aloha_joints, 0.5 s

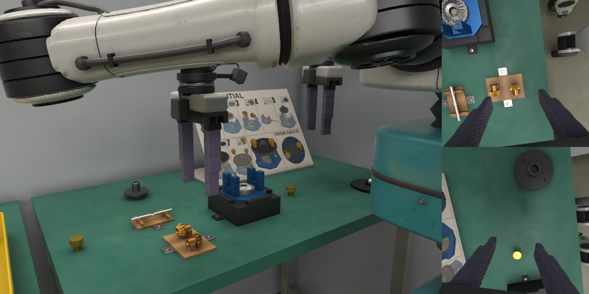R joints 106 37 -106 89 -78 84 -24, 510 -200 182, 0 0 -100, -96 29 0, 66. L joints 76 55 -75 118 -95 97 -27, 398 234 139, 0 0 -100, -100 -3 0, 79. Torso joints 377. Base. Camera -154 526 351, 83 -51 -23, -53 -85 -1
[1.333, 0.966, -1.302, 2.059, -1.655, 1.699, -0.476, 0.62, 1.848, 0.650, -1.852, 1.555, -1.353, 1.466, -0.415, 0.52, 0.377, 0.000, 0.000, 0.000]

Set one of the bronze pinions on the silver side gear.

[1.181, 0.963, -1.382, 2.024, -1.826, 1.541, -0.503, 0.33, 1.848, 0.650, -1.852, 1.555, -1.353, 1.466, -0.415, 0.52, 0.378, 0.000, 0.000, 0.000]
